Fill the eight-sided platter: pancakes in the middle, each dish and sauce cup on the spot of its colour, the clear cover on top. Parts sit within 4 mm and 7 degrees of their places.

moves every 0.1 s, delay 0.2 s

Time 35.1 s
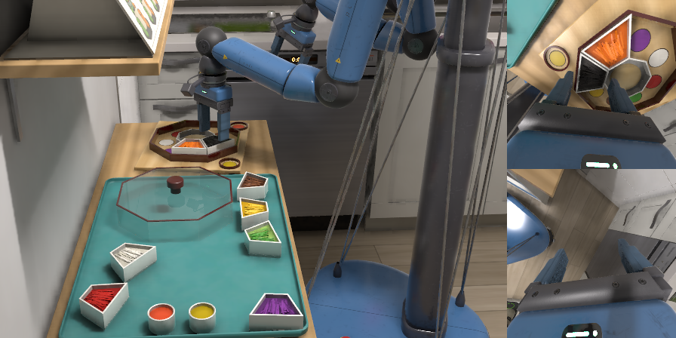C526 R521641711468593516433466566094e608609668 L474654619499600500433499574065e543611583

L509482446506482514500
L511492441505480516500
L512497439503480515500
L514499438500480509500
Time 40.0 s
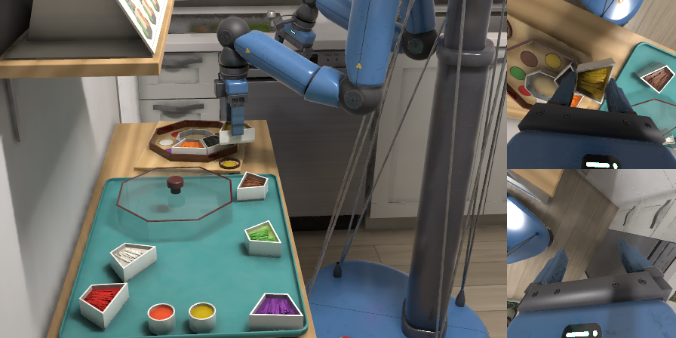C526 R521640711468593516433466566094e608609668 L487648611500600500529500404056e555613577

L493501526501459501500
L494501525500460500500
L495502524500461500500
L495502522500464500500
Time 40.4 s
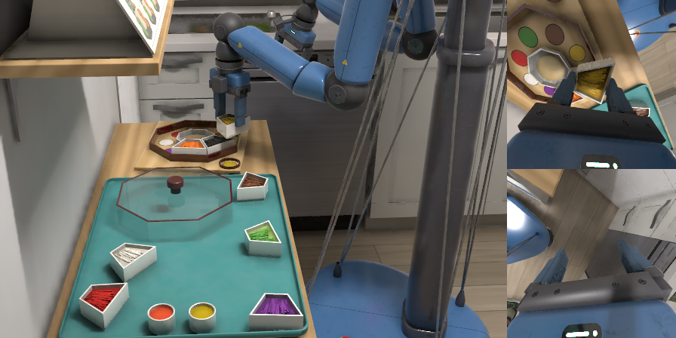C526 R521640711468593516433466566094e608609668 L483649624500600500580500439056e548612582

L496502515501473500500
L497502509501484500500
L499504504500493500500
L500505500500498500500
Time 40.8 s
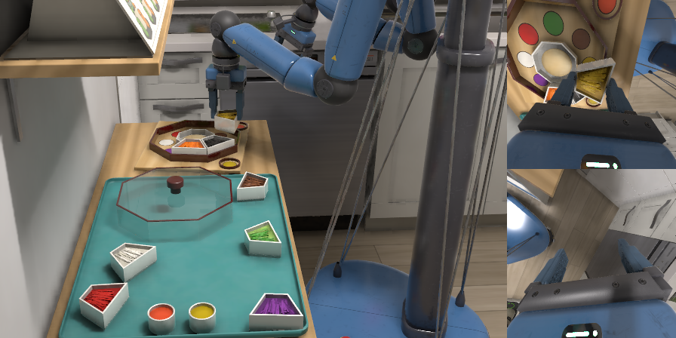C526 R521641711468593516433466566094e608609668 L481650633500600500599500487056e543611587

L501503499
hold
hold
hold
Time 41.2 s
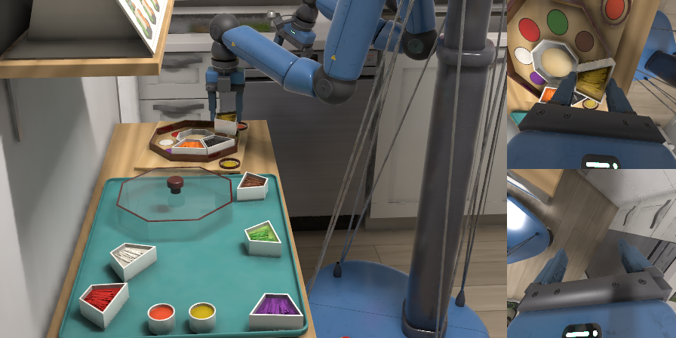C526 R521640711468593516433466566094e608609668 L481652634500600500600500493056e543611587

L499507500
L498514500
L499517499
L499515499
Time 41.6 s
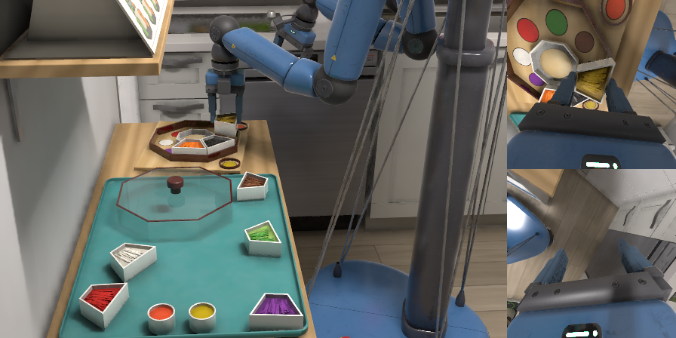C526 R521640711468593516433466566094e608609668 L481654634500600500600500493056e543611587

L500513499
L500511499
L500507499
L500505499499500500510
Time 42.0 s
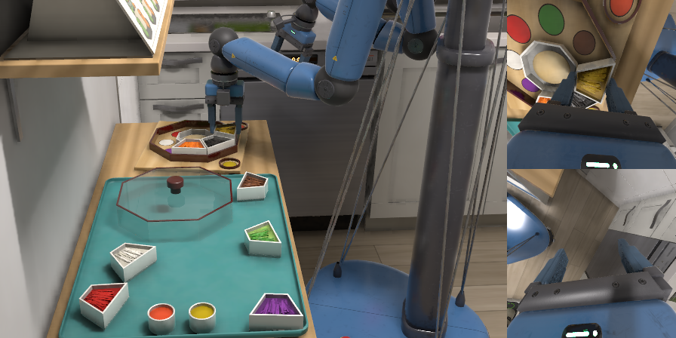C526 R521640711468593516433466566094e608609668 L480661634500600500600500493056e544611586

L500502500499500500509
hold
L500500500
hold
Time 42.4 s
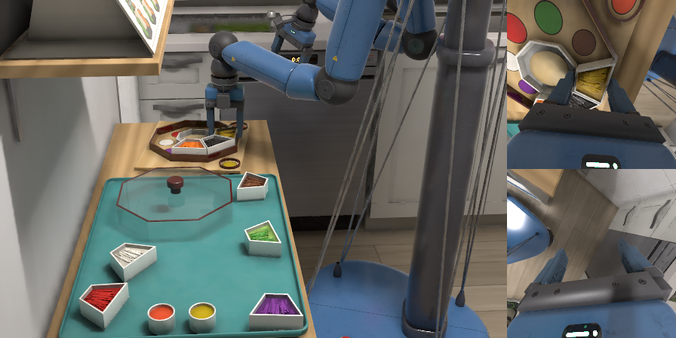C526 R521640711468593516433466566094e608609668 L480663633500600499600500493066e544611586

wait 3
L500486500
L499471497500499500500
L496466484501494502500
L492470467501488504500
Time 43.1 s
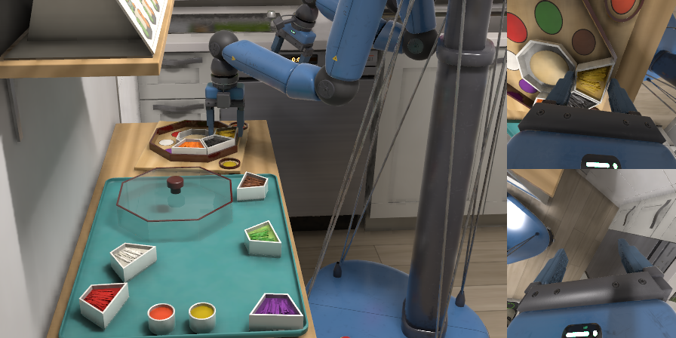C526 R521640711468593516433466566094e608609668 L480660633500600499600500493065e544611586

L488481452501483506500
L485492442502481509500
L485498437503480511500
L486499436504480511500
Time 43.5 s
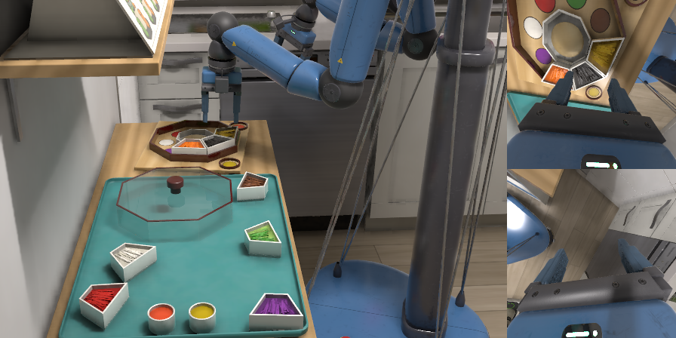C526 R521641711468593516433466566094e608609668 L477648620494600501599506509065e547612582

L488500437503481511500
L489500436502482511500
L491500434501482510500
L493500434500482508500
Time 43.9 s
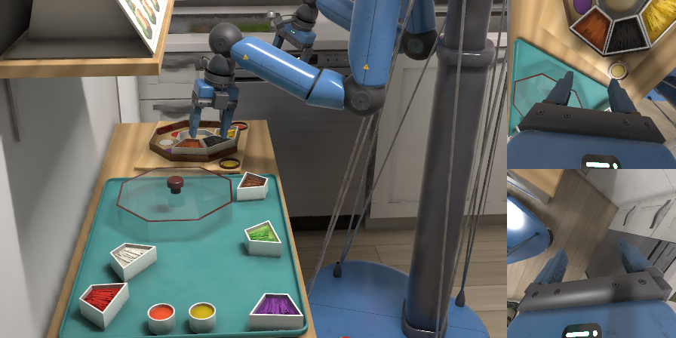C526 R521640711468593516433466566094e608609668 L471647593478598502590519538065e558613575

L496500433499482507500
L498500433499481506500
L501500433498481504500
L503500432498482502500
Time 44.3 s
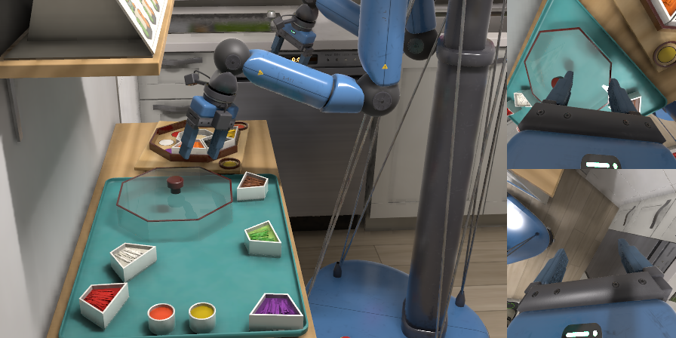C526 R521640711468593516433466566094e608609668 L468647564466594496574529561065e564613575

L505501432499481501500
L506501433500481500500
L507501433501481500500
L508500434503481500500
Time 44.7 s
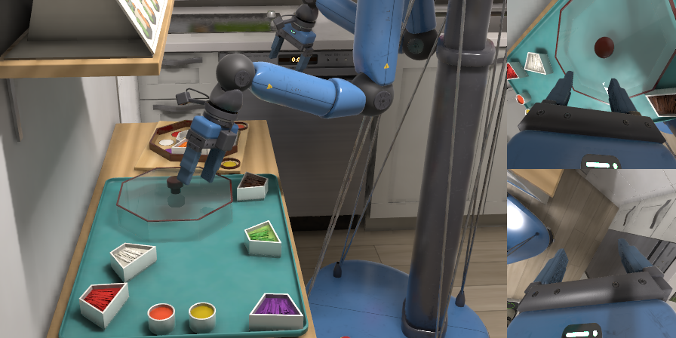C526 R521640711468593516433466566094e608609668 L469647535465592486553532579065e560613575

L509500435505480501500
L510500435507480502500
L510501436509481503500
L509501437510481505500
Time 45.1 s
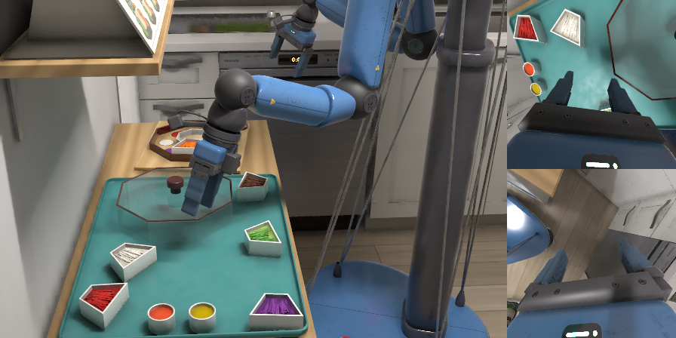C526 R521640711468593516433466566094e608609668 L472647506469593481528528592065e550612567

L508502438511480507500
L507506439511481508500
L507514444509482507500
L506522453507484506500
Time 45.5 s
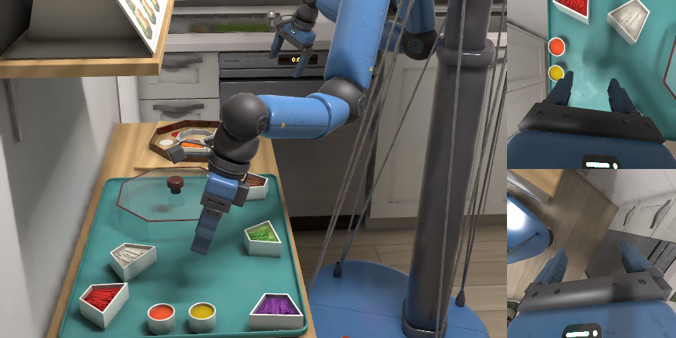C526 R521640711468593516433466566094e608609668 L476647479467593487498513599065e542608550

L503522469504490504500
L501516484502495502500
L500509495500498501500
L500503500
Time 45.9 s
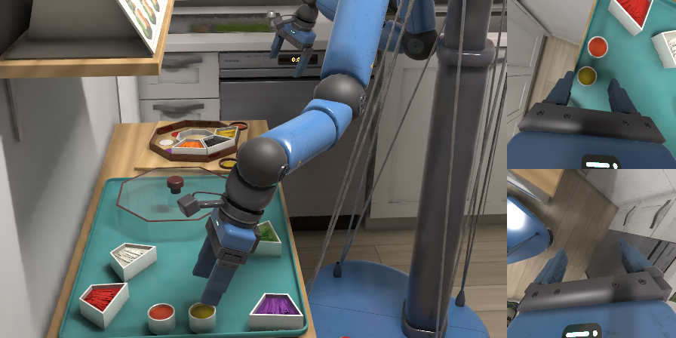C526 R521640711468593516433466566094e608609668 L479655458461592490475500597065e539601535

hold
hold
L499507500
L497514500
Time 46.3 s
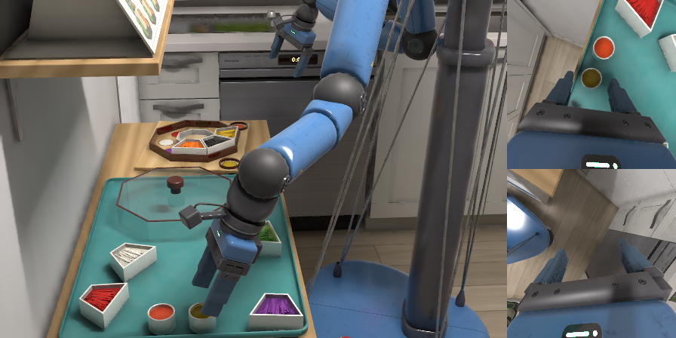C526 R521640711468593516433466566094e608609668 L479658457460591489474500596065e538601534

L496517500
L496516500
L498512499
L499508499500500500470
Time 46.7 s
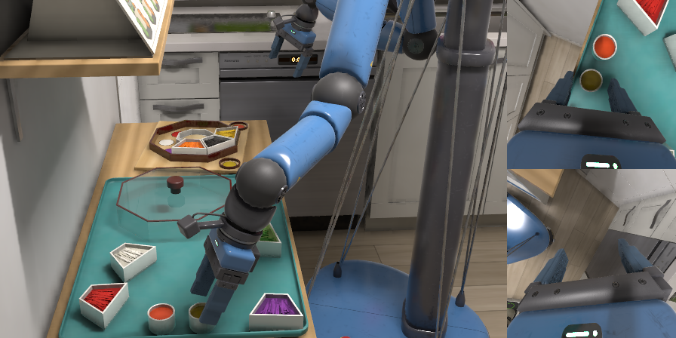C526 R521640711468593516433466566094e608609668 L478662457461591489474500596065e538600534

L500504500
hold
hold
hold
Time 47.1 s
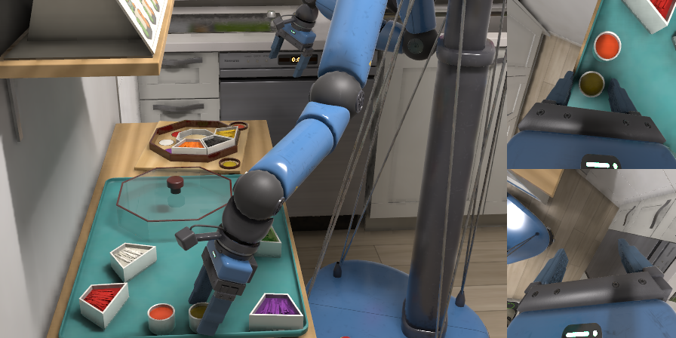C526 R521640711468593516433466566094e608609668 L477667457460591489474500597065e537600533

hold
L500498500
L500487502
L500475506500501500490
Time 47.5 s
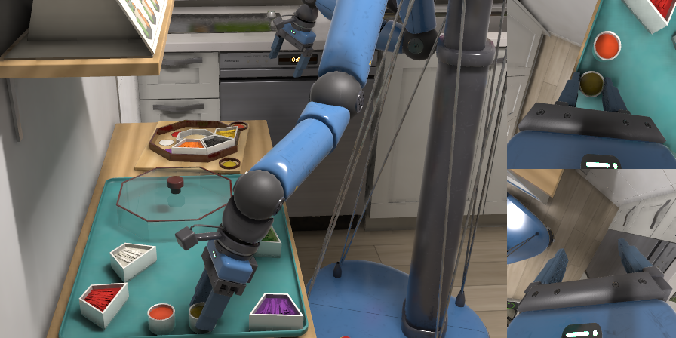C526 R521640711468593516433466566094e608609668 L477667457461591489474500596043e537600533

L499466521500504500500
L498463537500507500500
L498472550500509500500
L497483558500511500500
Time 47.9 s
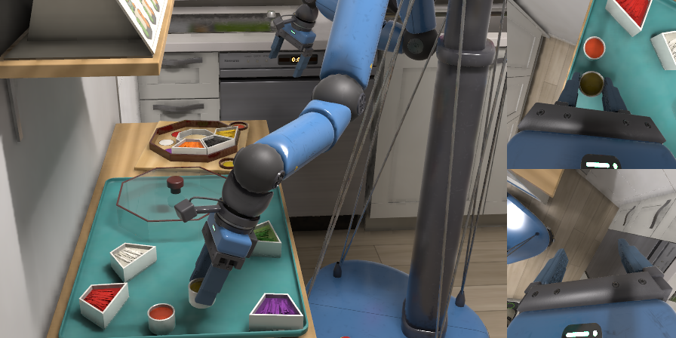C526 R521640711468593516433466566094e608609668 L477657461460591490476500597043e539602537

L497493562501512500500
L497498562501512500500
L497500563501512500500
L497501563501512500500
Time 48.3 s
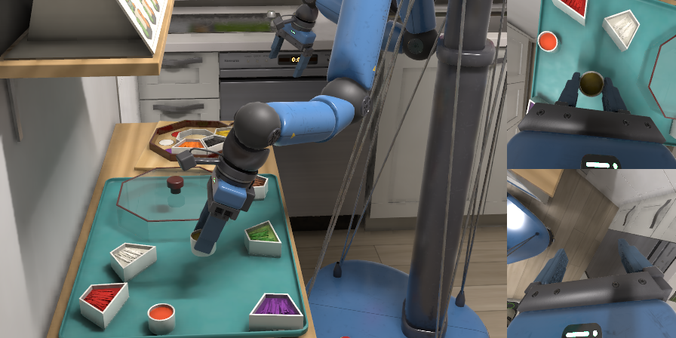C526 R521640711468593516433466566094e608609668 L476649488459591497493501600043e544609552

L497501563501512500500
L498500563500511501500
L499500563500511501500
L499500563501511500500
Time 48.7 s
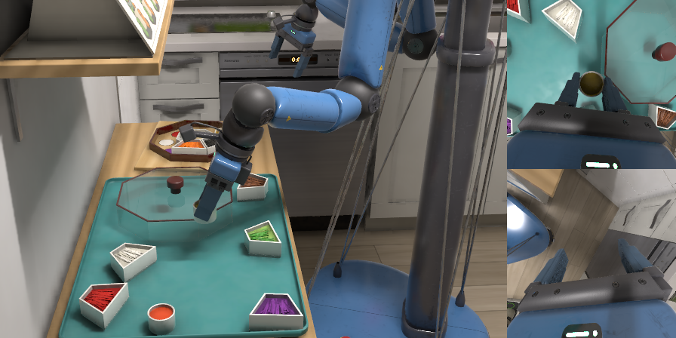C526 R521640711468593516433466566094e608609668 L475649512460591503508500600043e552612567

L500500563501511500500
L501501563501511500500
L502501562501510500500
L504500562501510500500
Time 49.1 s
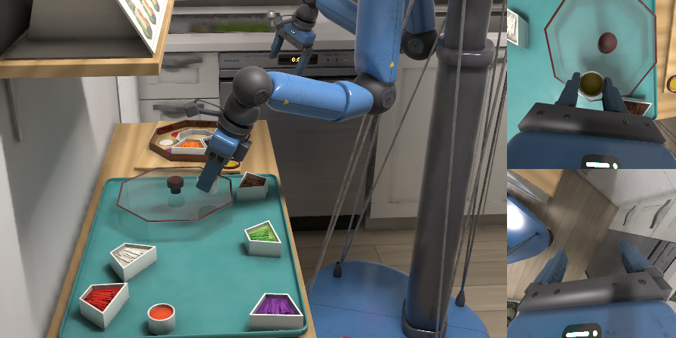C526 R521640711468593516433466566094e608609668 L475649543461591510526501596043e563613577

L506500563501511500500
L507501563501511501500
L509502562501510501500
L511503561501510500500
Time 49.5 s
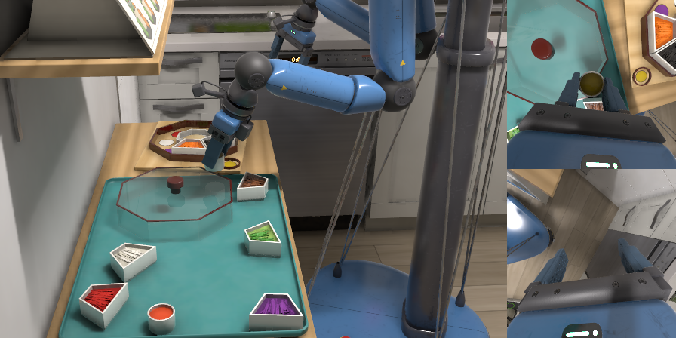C526 R521640711468593516433466566094e608609668 L477649570463591516541500591043e573612579

L512505558501510500500
L511508551501510500500
L508509536501507500500
L505509521501504500500
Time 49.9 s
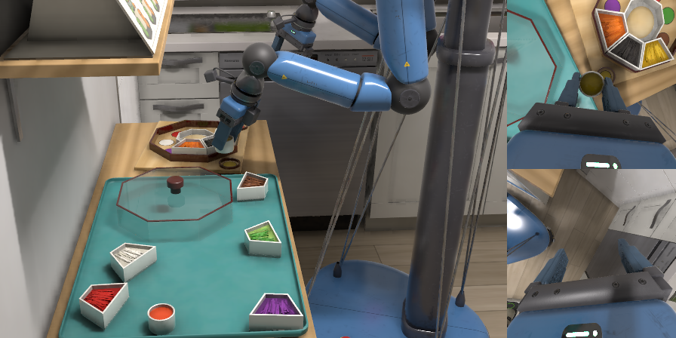C526 R521640711468593516433466566094e608609668 L481650596465591521554501584043e580611573

L502508509
L501507502
L500504500
L500501500
